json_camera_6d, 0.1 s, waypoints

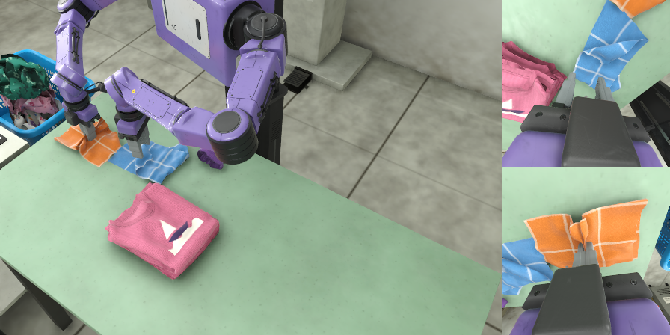R -489 -99 1411, 1 65 76, -84 -41 36, 3. L -299 -56 1262, 0 65 76, 23 -74 63, 40. Base. Camera 1835, 0 -65 -76
{"right": {"position": [-0.489, -0.099, 1.411], "rotation": [-0.541, 0.640, -0.546, -0.841, -0.407, 0.357], "gripper": 0.003}, "left": {"position": [-0.299, -0.056, 1.262], "rotation": [-0.974, -0.170, 0.148, 0.225, -0.743, 0.630], "gripper": 0.040}, "base": [0.000, 0.000, 0.000]}

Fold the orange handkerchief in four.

{"right": {"position": [-0.488, -0.118, 1.389], "rotation": [-0.545, 0.638, -0.544, -0.839, -0.413, 0.355], "gripper": 0.000}, "left": {"position": [-0.299, -0.056, 1.262], "rotation": [-0.974, -0.170, 0.148, 0.225, -0.743, 0.630], "gripper": 0.040}, "base": [0.000, 0.000, -0.001]}
